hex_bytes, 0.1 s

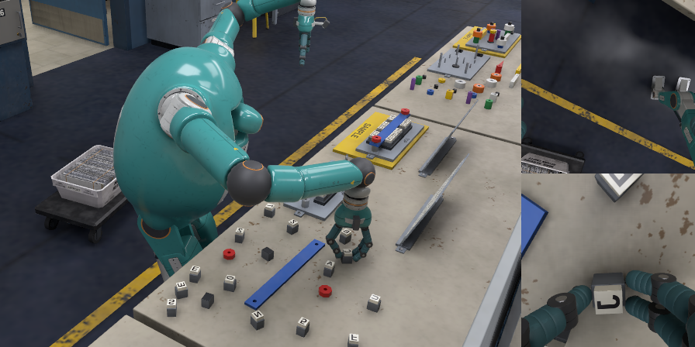R 260 926 1196, -1 100 -1, 100 1 5, 26, tips 0 -21 146, 12 22 147, -12 21 147. L 183 706 2051, 1 100 0, -11 0 -99, 126, tips 0 75 145, 12 -74 147, -12 -74 147. Base. Camera 954, 2 51 86, 100 -4 0

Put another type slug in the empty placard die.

8058017FD800800800EFA8008008008007E9800800800800800800800800800800000800800800800800800800800800800800800
